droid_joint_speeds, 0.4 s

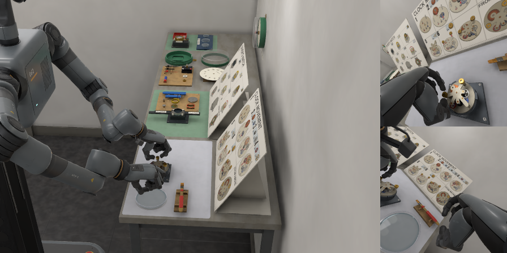R joints 75 86 -121 120 -32 -30 128, 520 -212 112, 29 9 -95, 91 29 31, 11, tips 17 27 107, 26 66 109, 6 43 75, -13 40 66. L joints 27 20 -61 101 -4 -102 98, 503 38 49, 0 0 -100, -82 -57 0, 8, tips 17 -29 107, 25 -63 109, 6 -43 75, -13 -40 66. Torso joints 761. Base. Camera 684 -1330 1092, -3 84 -55, 100 5 1

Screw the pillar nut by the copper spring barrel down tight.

[0.00, 0.00, 0.00, 0.01, 0.01, -0.01, -0.01, 0.88, 0.000, 0.000, 0.000, 0.000, 0.000, 0.000, 0.000, 0.000, 0.000, 0.000, 0.000, 0.000, -0.01, 0.04, 0.00, 0.04, 0.01, 0.05, -0.05, 1.00, 0.002, -0.010, 0.000, -0.002, 0.017, 0.000, 0.000, 0.000, 0.000, 0.000, 0.000, 0.000, 0.000, 0.000, 0.000, 0.000]
